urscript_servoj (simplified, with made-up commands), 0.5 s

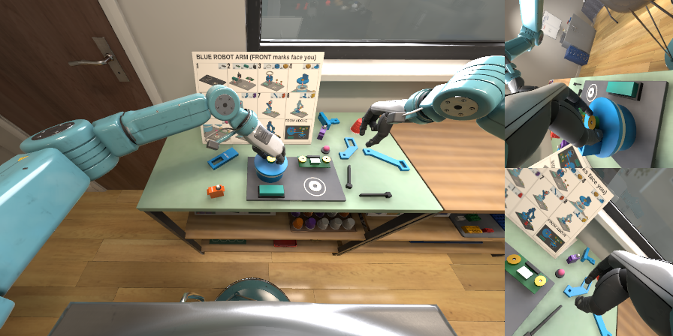R joints 84 70 -68 118 61 -72 49, 529 -321 943, 0 0 -100, 100 0 0, 17, tips 15 24 124, 16 70 125, 6 44 74. L joints 85 19 -79 89 96 -57 -63, 499 -55 882, 29 -19 -94, 47 88 -4, 18, tips 14 -23 124, 15 -69 126, 6 -43 74. Torso joints 230. Base. Camera 174 0 1274, 59 0 -80, 1 -100 0
right: servoj([1.4706, 1.2299, -1.1850, 2.0602, 1.0595, -1.2629, 0.8491])
right: rq_move(209)
right: set_thumb([0.015, 0.024, 0.124])
right: set_index([0.016, 0.070, 0.125])
right: set_middle([0.006, 0.044, 0.074])
left: servoj([1.4836, 0.3394, -1.3818, 1.5563, 1.6796, -0.9913, -1.0924])
left: rq_move(207)
left: set_thumb([0.014, -0.023, 0.124])
left: set_index([0.015, -0.069, 0.126])
left: set_middle([0.006, -0.043, 0.074])
set_torso([0.230])
set_base([0.000, 0.000, 0.0000])

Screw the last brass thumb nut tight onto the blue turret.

right: rq_move(210)
right: set_index([0.015, 0.070, 0.125])
right: set_middle([0.006, 0.043, 0.074])
left: servoj([1.5410, 0.3556, -1.4731, 1.7303, 1.2443, -0.9013, -0.3603])
left: set_thumb([0.014, -0.023, 0.125])
left: set_index([0.015, -0.069, 0.125])
left: set_middle([0.006, -0.044, 0.074])
set_base([0.000, 0.000, 0.0001])
